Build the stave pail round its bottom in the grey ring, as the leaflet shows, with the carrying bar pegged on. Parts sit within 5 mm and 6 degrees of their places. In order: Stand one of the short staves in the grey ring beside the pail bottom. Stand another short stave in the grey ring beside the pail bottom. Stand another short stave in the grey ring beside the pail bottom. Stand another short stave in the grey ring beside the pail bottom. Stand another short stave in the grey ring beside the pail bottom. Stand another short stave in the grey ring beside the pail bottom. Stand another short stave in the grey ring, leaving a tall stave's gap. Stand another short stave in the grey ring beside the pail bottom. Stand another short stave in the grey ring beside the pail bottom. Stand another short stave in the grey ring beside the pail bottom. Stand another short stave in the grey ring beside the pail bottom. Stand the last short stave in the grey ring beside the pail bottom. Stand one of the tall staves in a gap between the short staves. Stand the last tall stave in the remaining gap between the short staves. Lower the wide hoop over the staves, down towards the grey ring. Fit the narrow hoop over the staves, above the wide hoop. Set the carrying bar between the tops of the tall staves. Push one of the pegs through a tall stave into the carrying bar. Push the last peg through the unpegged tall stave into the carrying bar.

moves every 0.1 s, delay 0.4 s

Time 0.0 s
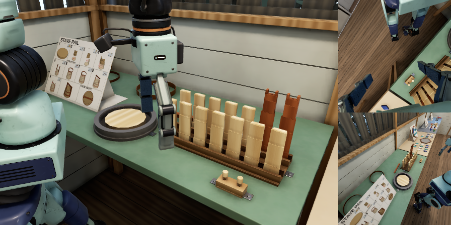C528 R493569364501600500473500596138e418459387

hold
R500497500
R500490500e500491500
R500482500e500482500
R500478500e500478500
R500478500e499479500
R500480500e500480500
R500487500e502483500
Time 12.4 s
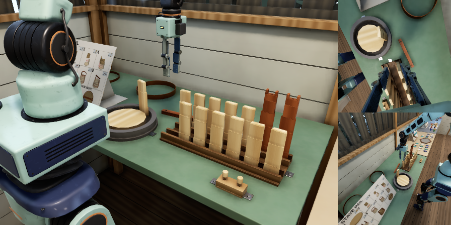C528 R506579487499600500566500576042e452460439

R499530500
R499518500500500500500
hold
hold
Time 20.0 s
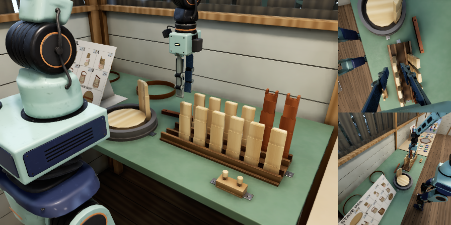C528 R514587455499600500557500582042e458456426

R500502500
R500499500500500500500
hold
hold
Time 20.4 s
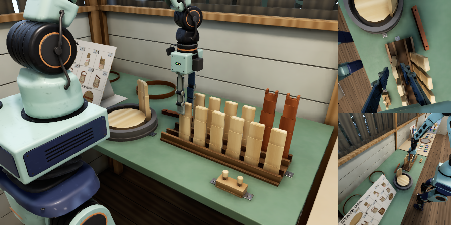C528 R514600454500600500561500579042e465461433

R500500500500500500460
R500500500500500500460
R500500500500500500460
hold
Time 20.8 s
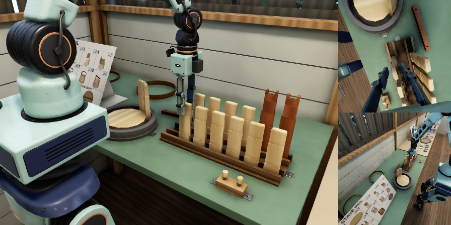C528 R514601454500600500561500579042e465462433

hold
hold
R500492500
R500477500
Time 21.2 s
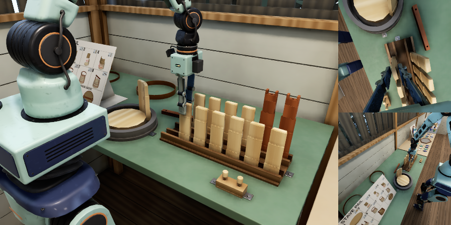C528 R514601454500600500561500579019e465462433

R499463501500498500500
R497456503500495500500
R491462507500484500500
R481475513500469501500
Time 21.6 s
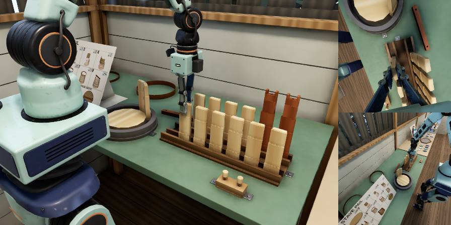C528 R514600454500600500561500579014e465461432

R473488519500458501500
R469498521500453500500
R469503521500452500500
R469503522500452501500
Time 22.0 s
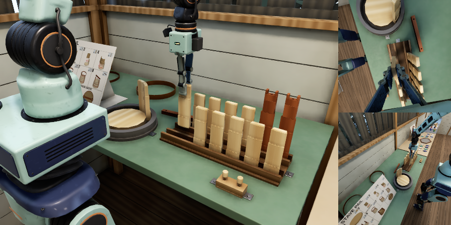C528 R512583456500600500552499586014e455454424

R469504522500451501500
R469504521500452501500
R469504522501452501500
R470504524501452501500
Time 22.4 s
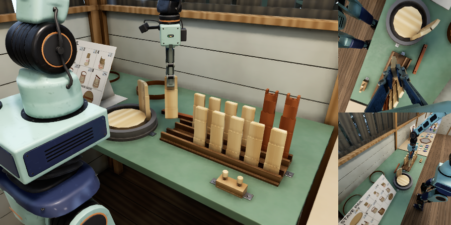C528 R500580465501600500487500599014e451452421

R475506527501458501500
R484508530500469500500
R492507523500482500500
R497503511
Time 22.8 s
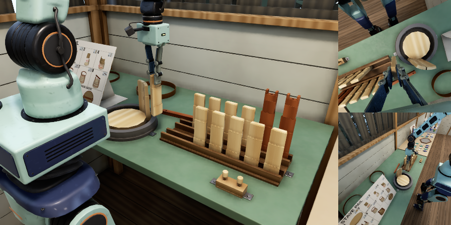C528 R488582473500600500430500571014e450452422

hold
hold
R500500500
R500504501500500500500
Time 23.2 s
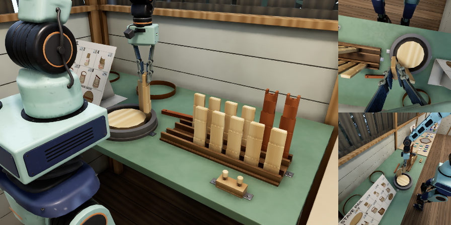C528 R479585486500600500402500522014e451455429

R499512503
R499518503
R500520502
R500520500
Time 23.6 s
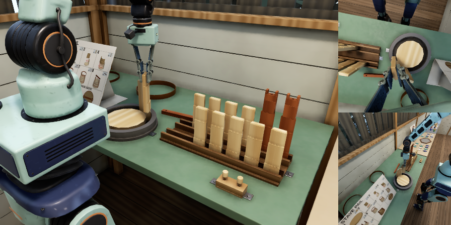C528 R479585486500600501402500521014e452455429

R499519500
R498517501
R499515502
R499510501
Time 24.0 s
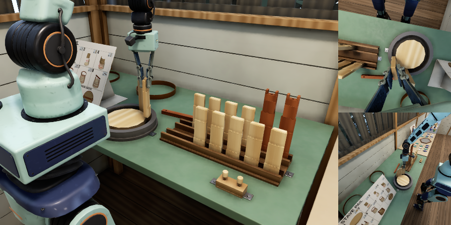C528 R479592488500600500402500521014e454458433

R499504500
R500503500
hold
hold
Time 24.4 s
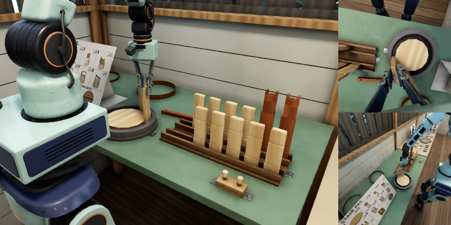C528 R478599488500600500402500521014e456461438

R500503500500499500528
hold
R500503500500500500500
hold
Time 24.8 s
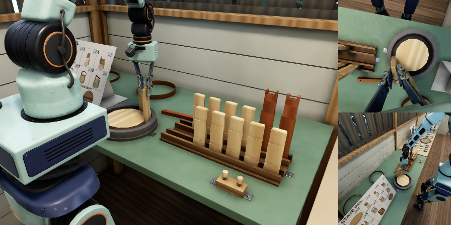C528 R478600488500600500402500521014e456461438

hold
hold
R500492500
R500477500
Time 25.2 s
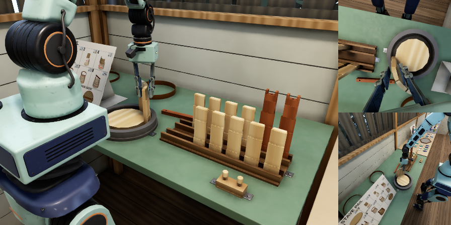C528 R478601488500600500402500520037e457461439

R501464500
R501458500
R508460498499495500500
R519466495499487500500
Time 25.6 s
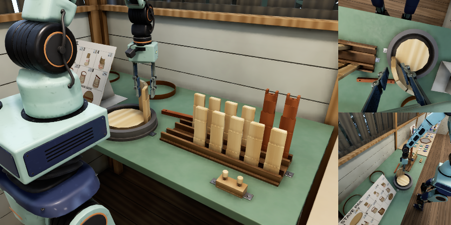C528 R478599488500600501402500520042e456461438

R534479491500479501500
R548493486500471501500
R556502484499465500500
R557505483499463500500
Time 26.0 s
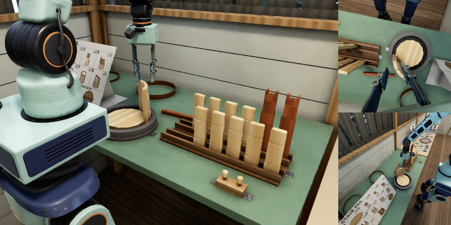C528 R479585488501600501402500519042e451455428

R558505483500463500500
R558505483500463500500
R550512486500468500500
R537522489500475499500
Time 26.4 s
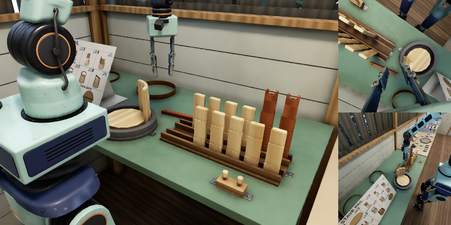C528 R498578482500600500403500477042e458455424

R523531493500484499500
R510535497
R502534500500498499500
R499531500
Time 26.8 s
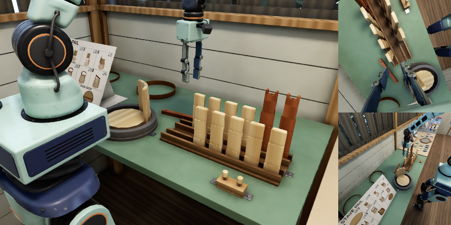C528 R522581474499600500428499431042e473461423

R499522500
R499510500
hold
hold
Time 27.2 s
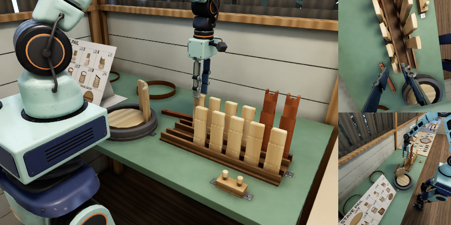C528 R529595472499600499439499421042e482468426

hold
R500500500500500500460
R500500500500500500460
R500500500500500500460
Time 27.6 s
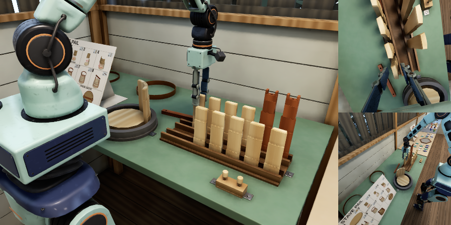C528 R528601472500600499439500421042e484470427

hold
hold
hold
R500491500
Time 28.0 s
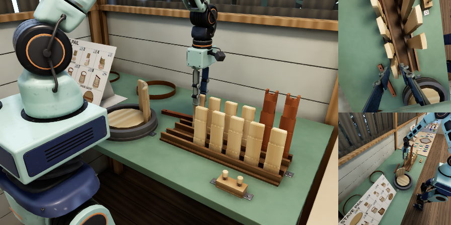C528 R528601472500600500439500421036e484470427

R501476500
R500462501500502500500
R497454502500504500500
R489453507500513500500
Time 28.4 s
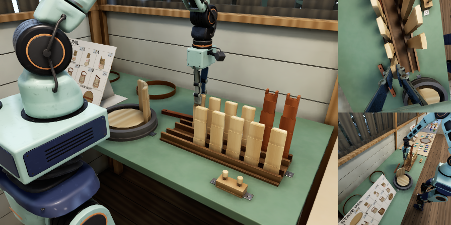C528 R528601472500600500439500421014e484470427

R478455514500527500500
R468460521500539500500
R462465525499546500500
R459468526499549500500
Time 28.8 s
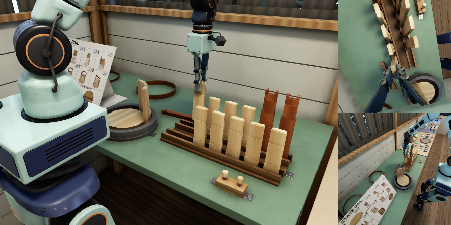C528 R528589472500600500437500422014e478464423

R459470526500550500500
R459473525501550500500
R459476526501550501500
R460480526500550501500
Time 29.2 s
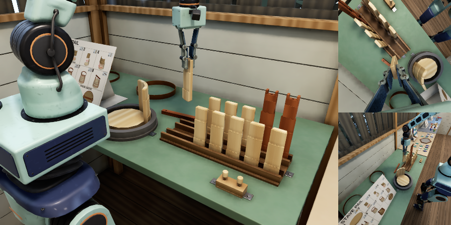C528 R515568481501600500406501465014e464457423

R460485527500551500500
R459490526500551500500
R459495525500550500500
R459500526501550500500
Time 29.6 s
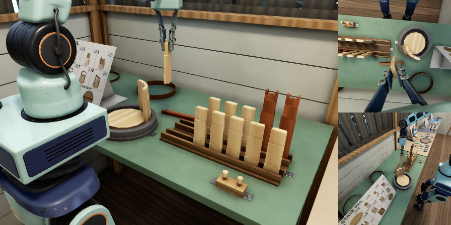C528 R497556492501600500408500538014e453454424

R459503526501550500500
R462510524501547500500
R468519521501543500500
R480530514500531500500
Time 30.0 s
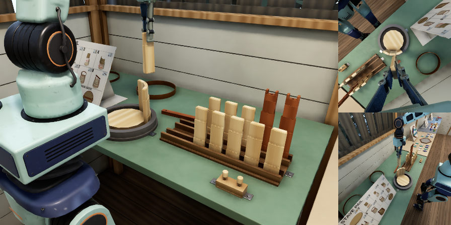C528 R480551504500600500459500591014e446454429

R493539505500517500500
R503543499
R507543496
R508541496501500500500
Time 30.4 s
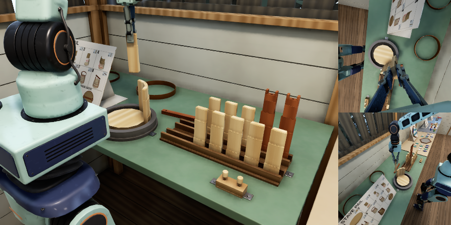C528 R464556515500600500528500596014e441456436

R507536497
R504525497
R502512498
R500502500
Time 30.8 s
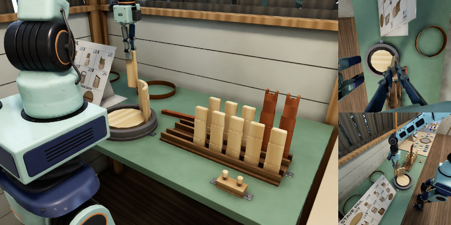C528 R463574516500600500542500591014e441461443

R500499500
hold
R500504499
R500511497500500501500
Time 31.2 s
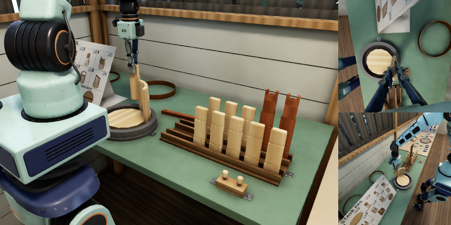C528 R465585515500600500542500591014e443464447

R500517497
R501520498
R500521499
R500519499
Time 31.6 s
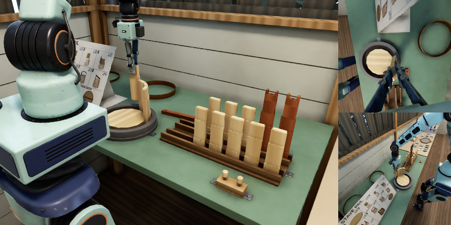C528 R465586514500600500542500591014e443464448

R500517498
R501514499
R500510499
R500504499
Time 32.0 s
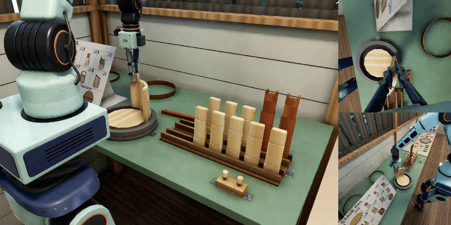C528 R465595514499600500542500591014e445467451

hold
R500503500
hold
R500503500500500500528
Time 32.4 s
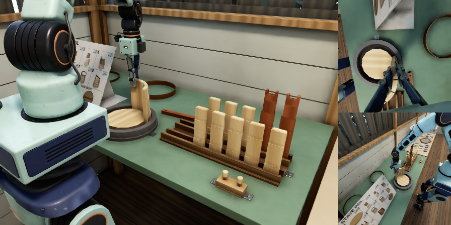C528 R466600513499600500542500591014e445469454

hold
hold
hold
hold
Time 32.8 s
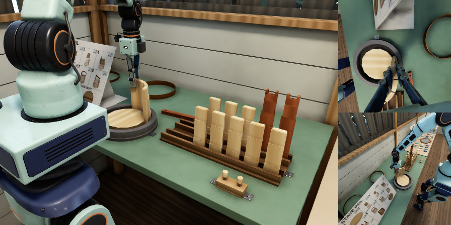C528 R466600513499600501542500591014e445469454

hold
R500491500
R500476500
R501462500500499500500
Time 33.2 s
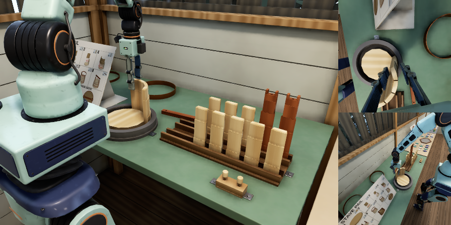C528 R466600513499600501542500591042e445469454

R503455498499497500500
R510460490499487500500
R520472478500473500500
R529486468500462501500
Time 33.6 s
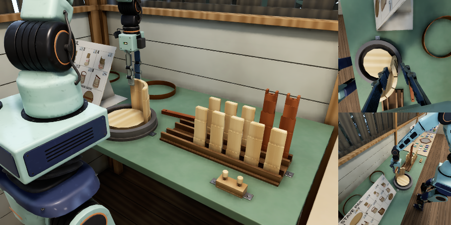C528 R466594513499600501542500591042e445467451

R534496464500455501500
R536501462499451500500
R537502460499449500500
R537502460500450500500
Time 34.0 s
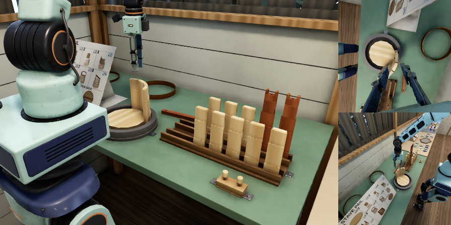C528 R472578506500600501514499599042e445459440

R537502459500450500500
R536502460499450500500
R536502461500449500500
R537502461500450500500
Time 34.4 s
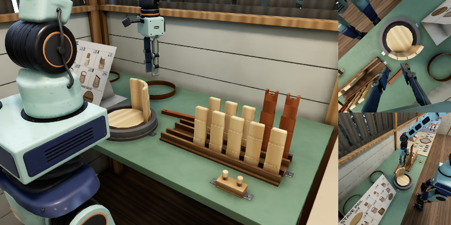C528 R487579489499600501444499583042e453456430

R537502460500449500500
R536502460499450500500
R537502460499449500500
R534507463500453500500
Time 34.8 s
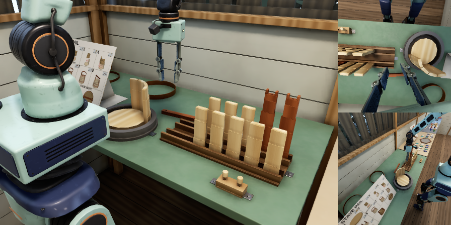C528 R503580471500600501403499522042e459454420

R531515466500458500500
R523525475500468499500
R512533488500483499500
R503536497500493499500
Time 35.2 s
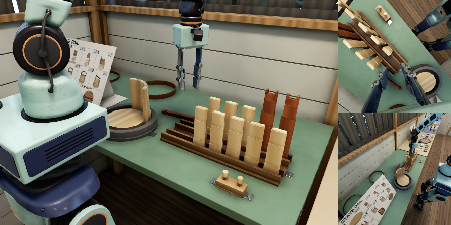C528 R518581454499600500413499450042e466455412

R500534500
R500524500
R499511500
hold
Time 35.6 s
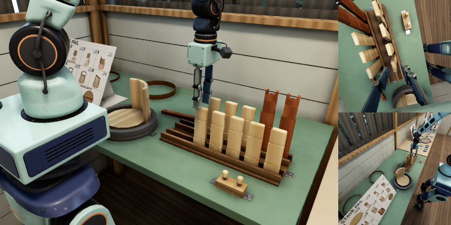C528 R526592445499600500439500421042e476459408

hold
hold
R501500500500500500460
R500500500500500500460
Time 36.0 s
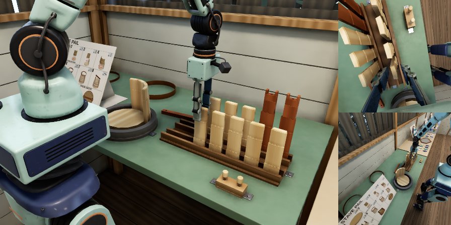C528 R526601445500600500439500420042e482463411

R500500500500500500460
hold
hold
hold
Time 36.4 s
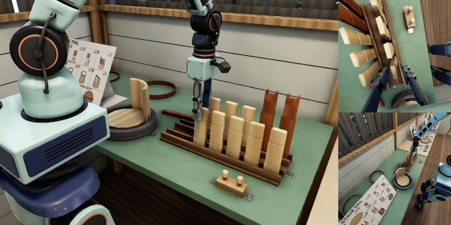C528 R527601445500600500439500420037e482463411

R500491500
R500474500
R499460501500501500500
R497452502500503501500
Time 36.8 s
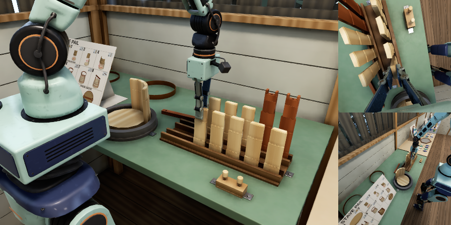C528 R527601445500600500439500420014e482463411

R490452510500510501500
R478455521499521500500
R465461531499531500500
R458466537500537500500
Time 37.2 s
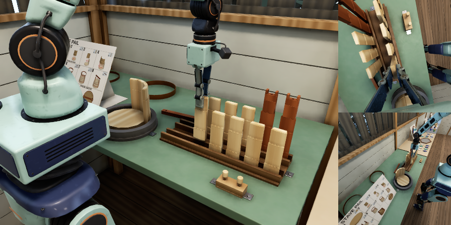C528 R526588445500600500438500421014e476459408

R457470539500539500500
R457471539500540501500
R456473541500541501500
R454476542500542500500
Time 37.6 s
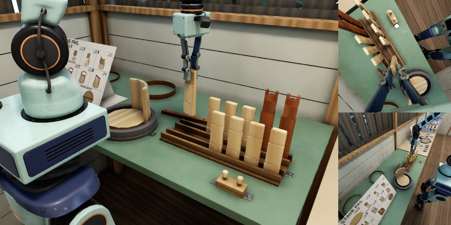C528 R515570455501600500415501448014e461452408

R453481543501543500500
R452485544501544500500
R451490544501544501500
R451496544501544501500
